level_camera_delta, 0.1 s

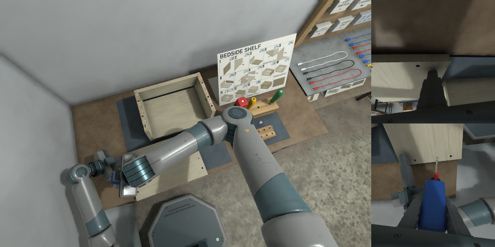R -251 743 45, -48 87 -3, 6 0 -100, 42. L -261 919 163, 59 71 39, -55 0 84, 0. Base. Camera 1810, 0 94 35, 100 0 0

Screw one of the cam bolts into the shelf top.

R499502501500500499490 L500505499499500501501 B500500500
